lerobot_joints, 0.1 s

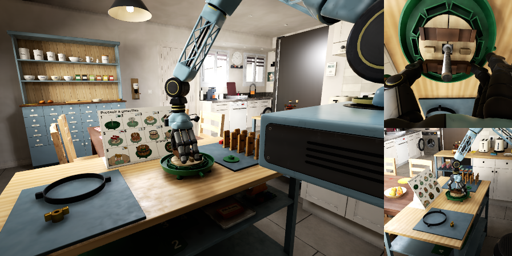R joints 14 48 22 106 -32 33 -142, 704 35 92, 0 -1 -100, -99 16 0, 102, tips 0 -66 176, 30 94 176, 0 60 178, -30 103 173. Torso joints 610. Camera 8 475 360, 79 -58 -19, -59 -81 -2
{"j1.pos": 13.6, "j2.pos": 47.5, "j3.pos": 22.1, "j4.pos": 105.9, "j5.pos": -31.6, "j6.pos": 33.0, "j7.pos": -142.0, "grip.pos": 67, "thumb_x.pos": 0.0, "thumb_y.pos": -66.1, "thumb_z.pos": 175.6, "index_x.pos": 30.3, "index_y.pos": 94.3, "index_z.pos": 176.2, "middle_x.pos": 0.0, "middle_y.pos": 59.7, "middle_z.pos": 177.8, "ring_x.pos": -30.3, "ring_y.pos": 103.0, "ring_z.pos": 173.4, "t1.pos": 609.7}

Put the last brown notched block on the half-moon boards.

{"j1.pos": 13.5, "j2.pos": 47.7, "j3.pos": 22.0, "j4.pos": 105.8, "j5.pos": -31.7, "j6.pos": 32.8, "j7.pos": -141.9, "grip.pos": 57, "thumb_x.pos": 0.0, "thumb_y.pos": -28.2, "thumb_z.pos": 171.9, "index_x.pos": 30.3, "index_y.pos": 94.1, "index_z.pos": 176.2, "middle_x.pos": 0.0, "middle_y.pos": 4.3, "middle_z.pos": 164.9, "ring_x.pos": -30.3, "ring_y.pos": 107.6, "ring_z.pos": 170.8, "t1.pos": 609.7}
